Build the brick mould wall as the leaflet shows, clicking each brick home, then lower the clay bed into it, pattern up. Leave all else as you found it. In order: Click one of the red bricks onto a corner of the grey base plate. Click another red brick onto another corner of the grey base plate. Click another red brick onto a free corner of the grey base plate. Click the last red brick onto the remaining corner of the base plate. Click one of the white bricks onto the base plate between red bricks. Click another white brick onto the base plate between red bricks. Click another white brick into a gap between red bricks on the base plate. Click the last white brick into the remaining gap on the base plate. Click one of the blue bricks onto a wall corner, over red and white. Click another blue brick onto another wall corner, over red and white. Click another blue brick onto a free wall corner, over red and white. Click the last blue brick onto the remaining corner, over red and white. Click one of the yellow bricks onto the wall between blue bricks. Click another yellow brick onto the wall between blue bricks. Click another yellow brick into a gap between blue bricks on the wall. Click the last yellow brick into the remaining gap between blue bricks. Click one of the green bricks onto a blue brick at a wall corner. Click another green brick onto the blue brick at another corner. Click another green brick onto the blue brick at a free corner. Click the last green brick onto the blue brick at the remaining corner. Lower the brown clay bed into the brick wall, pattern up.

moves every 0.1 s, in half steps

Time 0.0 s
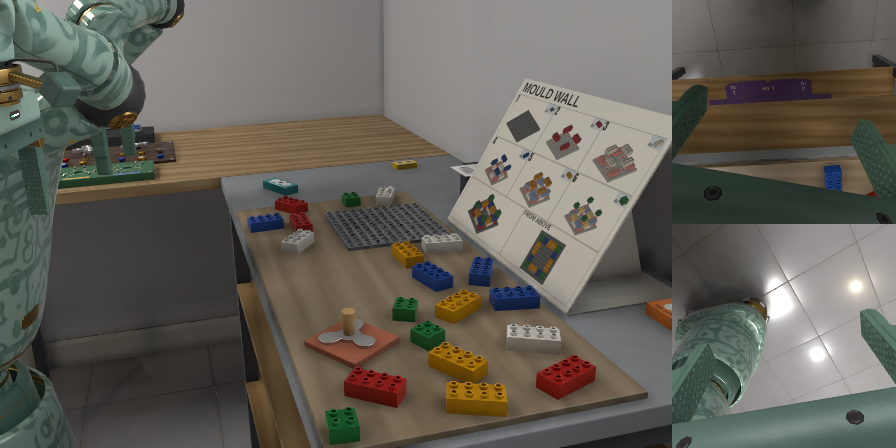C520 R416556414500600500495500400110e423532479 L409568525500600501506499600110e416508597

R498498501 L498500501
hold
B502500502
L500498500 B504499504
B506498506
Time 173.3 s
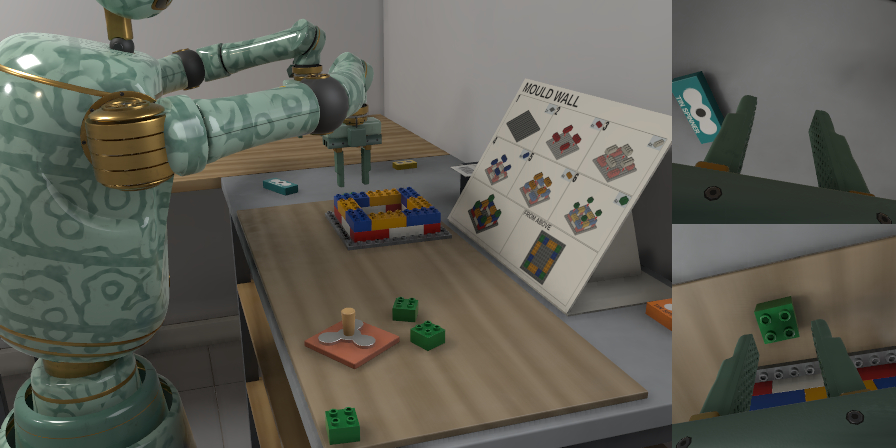C520 R504600591500600499596500528041e491545520 L483588650500600500598500521041e412547658

R488522501
R496518499502498499500
R499522498
R499526498500500500500
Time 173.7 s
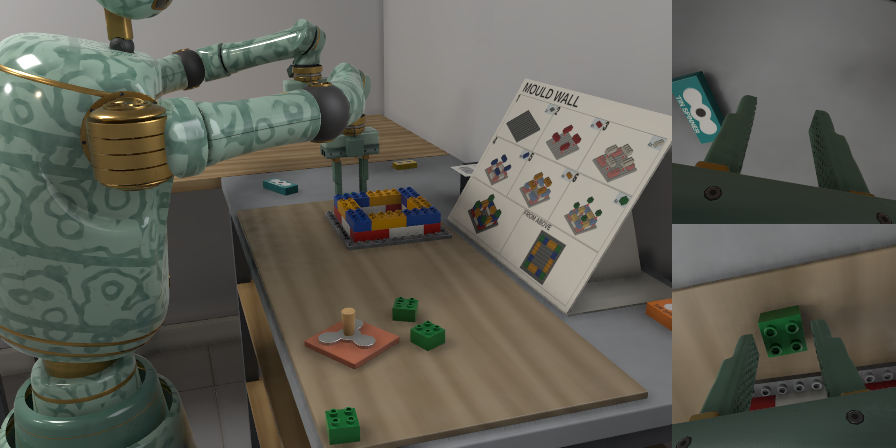C520 R503605591500600500596500529041e492548519 L483588650500600500598500521041e412547658

R498524501
R498516501
hold
R499502498
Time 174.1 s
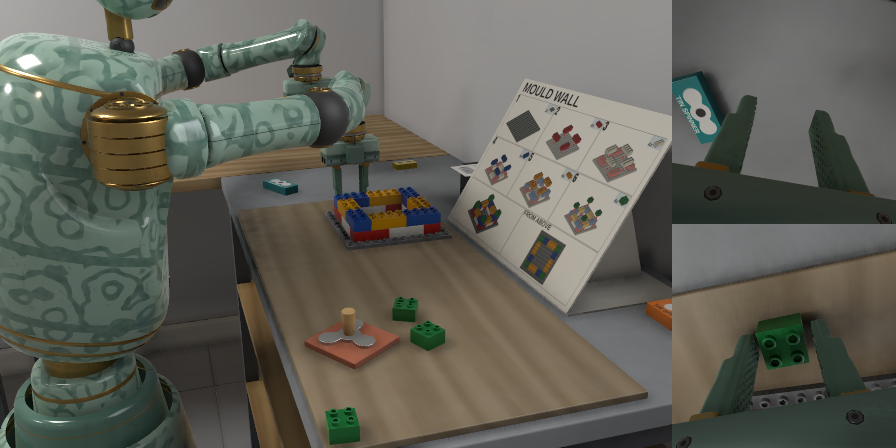C520 R503608591500600500596500528041e491551519 L483588650500600500598500521041e412547658

hold
hold
R498498501500500500460
hold
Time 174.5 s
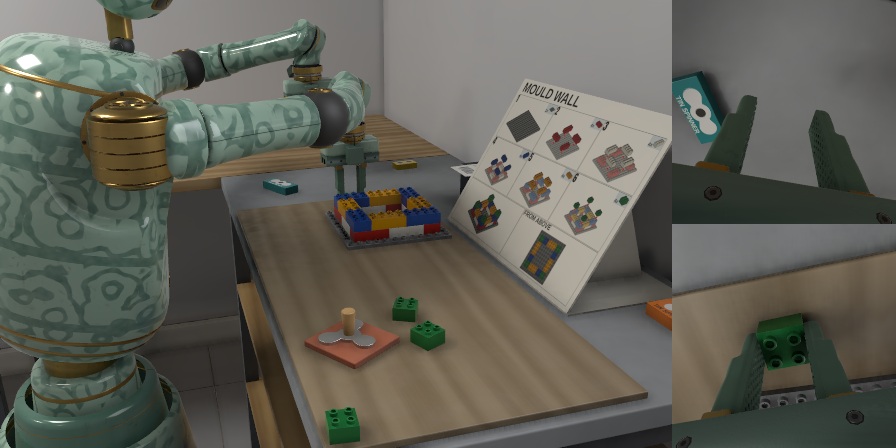C520 R503608591500600500596500528030e491551519 L483588650500600500598500521041e412547658

hold
hold
R499496498
R499482498
R499464496
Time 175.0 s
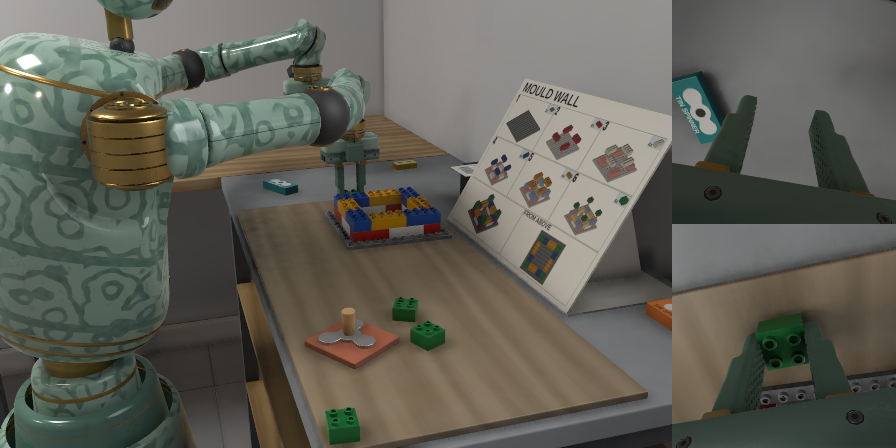C520 R503606591500600500596500528030e492550519 L483588650500600500598500521041e412547658

R497444490500502500500
R494434479500504500500
R492438453500504500500
R485452429501504502500
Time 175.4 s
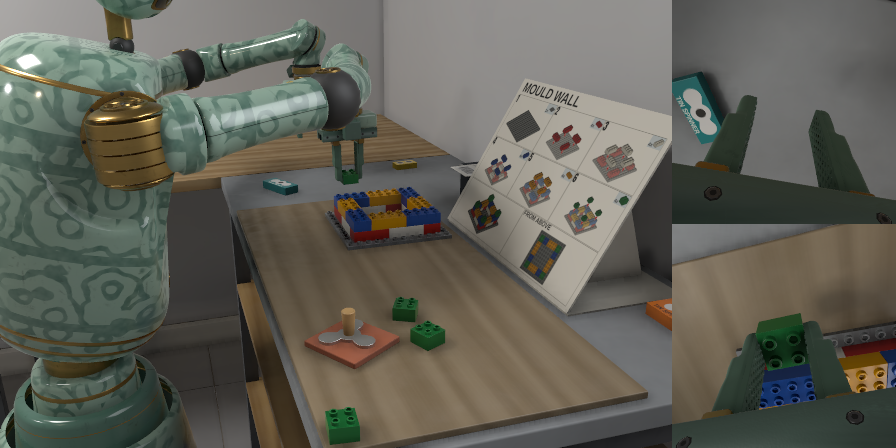C520 R502594584501600500597499526030e496542513 L483588650500600500598500521041e412547658

R485474419499506502500
R484496424
R487510441499504502500
R491514459
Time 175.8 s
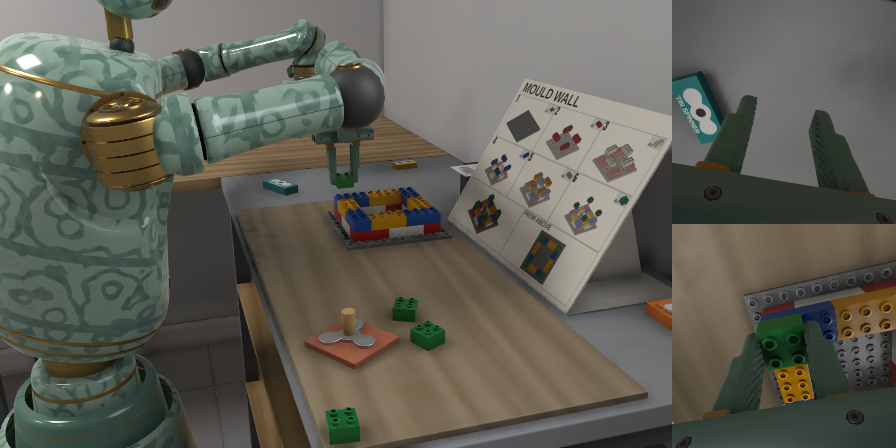C520 R499593570500600501597500523030e504539498 L483588650500600500598500521041e412547658

R494510479
hold
hold
hold
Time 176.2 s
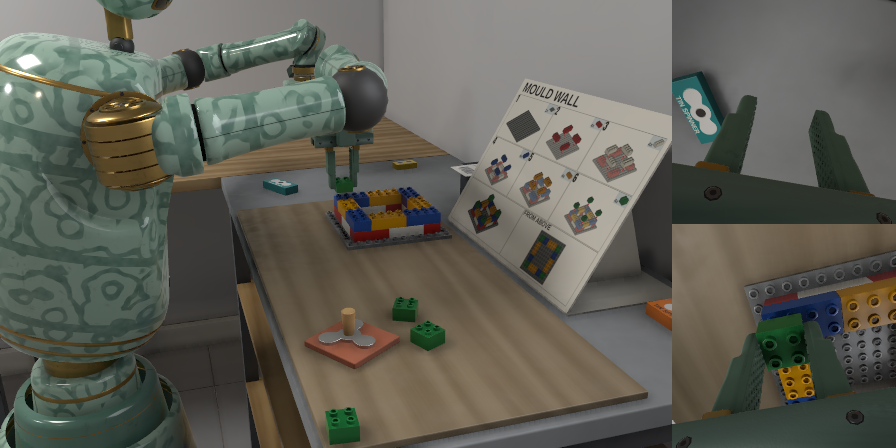C520 R499594569500600500597500523030e505540496 L483588650500600500598500521041e412547658

R499510498
R500518500
R498514501
R498504501
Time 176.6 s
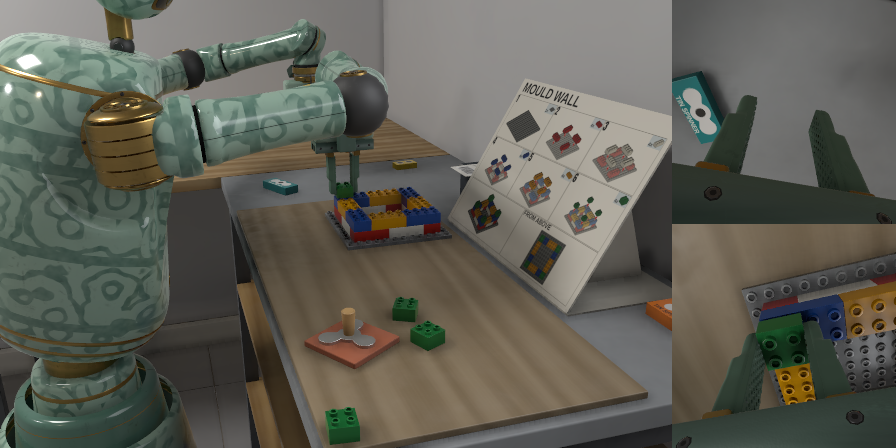C520 R499596569500600500597500523030e505541496 L483588650500600500598500521041e412547658

hold
R498502499
R498500499
R499500498
hold
R500500500
R500502500
R498504501
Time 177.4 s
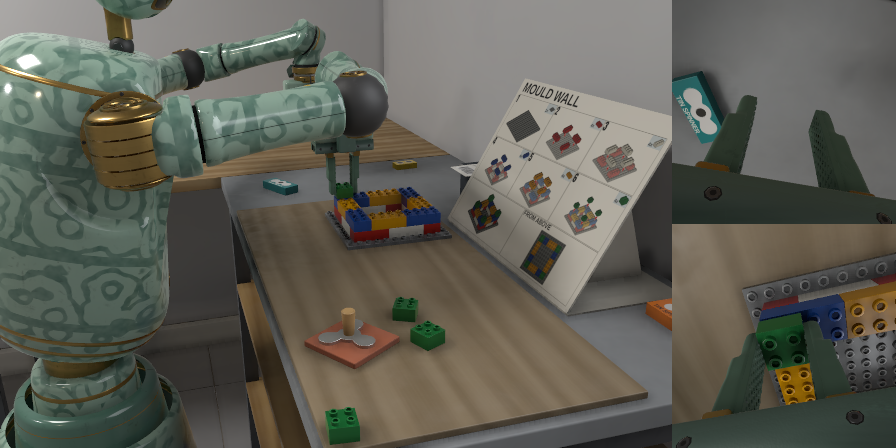C520 R499597569500600500597500523030e505542496 L483588650500600500598500521041e412547658

R498508499
R498512499
R498520499
R498524499498500501500
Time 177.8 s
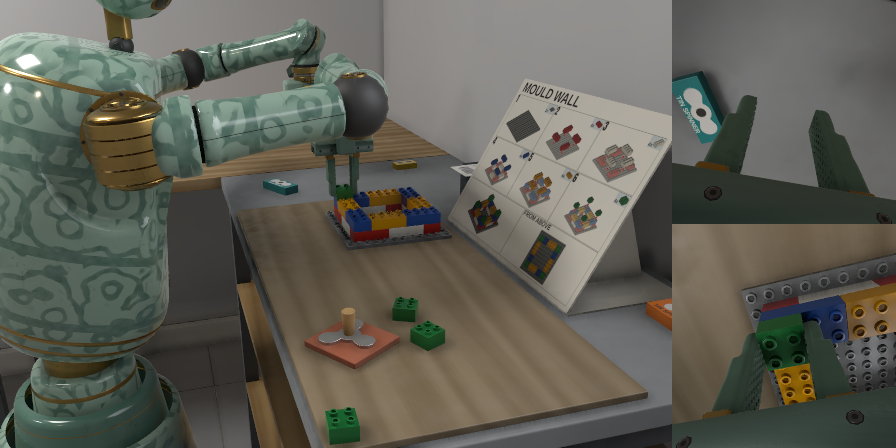C520 R499597569500600500597500523030e505542496 L483588650500600500598500521041e412547658

R498524499
hold
R498514499
R498506499
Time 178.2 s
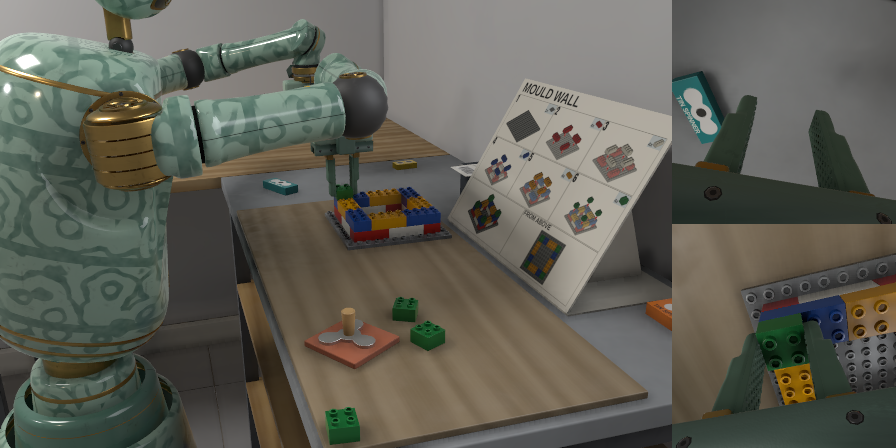C520 R499597569500600500597500523030e505542496 L483588650500600500598500521041e412547657

R498504499
hold
hold
hold
R498504499500500500511
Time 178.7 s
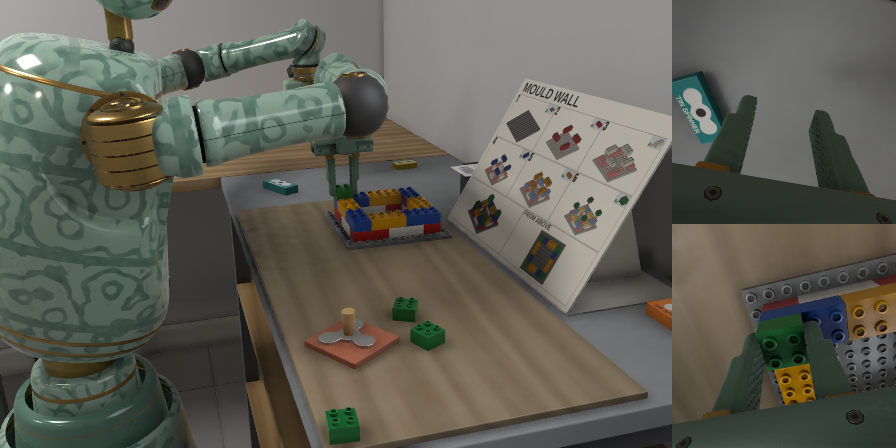C520 R499597569500600500597500523030e505542496 L483588650500600500598500521041e412547658

hold
hold
R500500500
R500496500
R500480500
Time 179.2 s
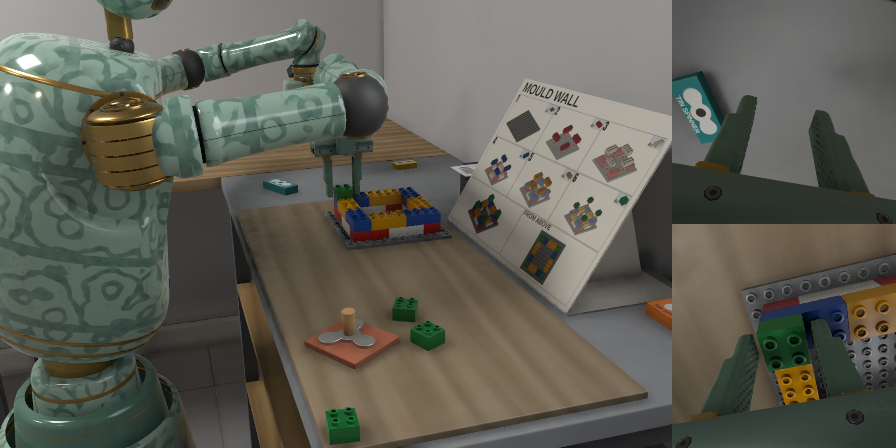C520 R499597569500600500597500523041e505542496 L483588650500600500598500521041e412547658

R501462496
R503452472
R508454444
R515466417500504500500
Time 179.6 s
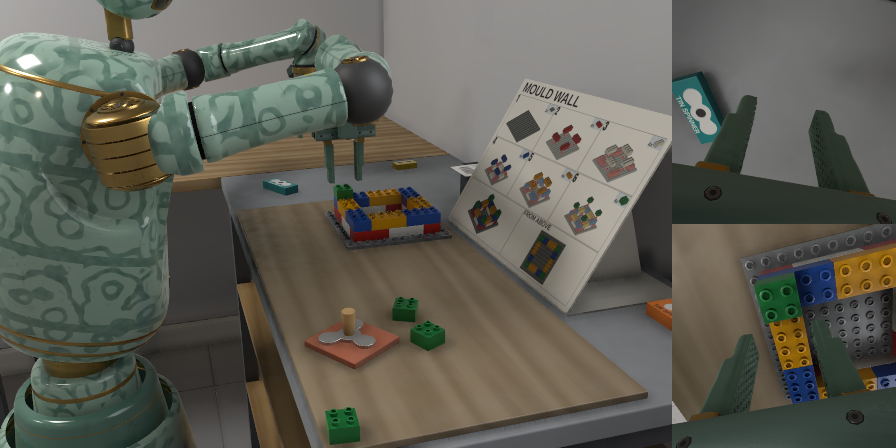C520 R500588561501600500597500523041e506536490 L483588650500600500598500521041e412547658

R518480402501506502500
R518490396499508502500
R517494394498510501500
R517496392498514501500
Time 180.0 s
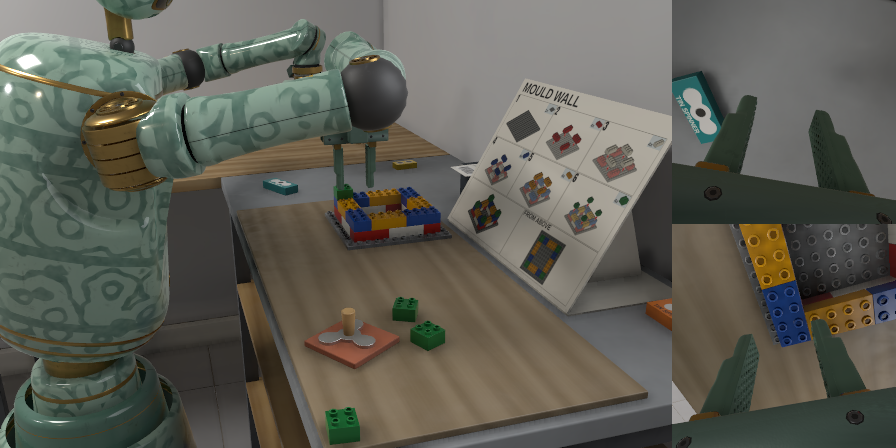C520 R505586540500600500599500516041e509534469 L483588650500600500598500521041e412547658

R517498392498516501500
R519500393498516501500
R519502393498518501500
R517500392500520500500
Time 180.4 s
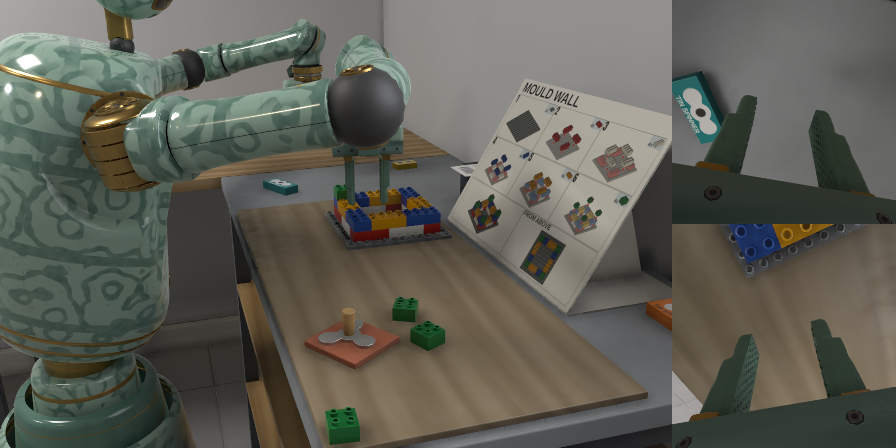C520 R509586517500600500600500503041e506534447 L483588650500600500598500521041e412547658

R517500392500522500500
R517500392498522501500
R519500392498520501500
R519502393498518501500
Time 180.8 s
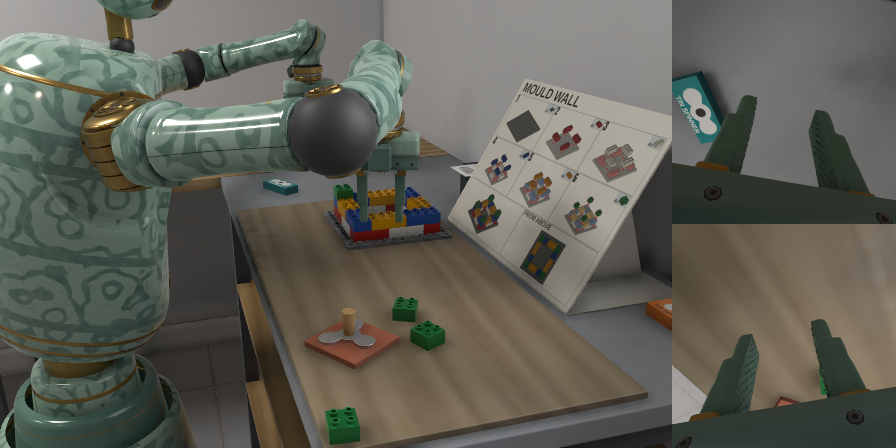C520 R514586495500600500599500489041e496536426 L483588650500600500598500521041e412547658

R517506394498516501500
R517512394498514501500
R518520396498512501500
R516534411498510501500
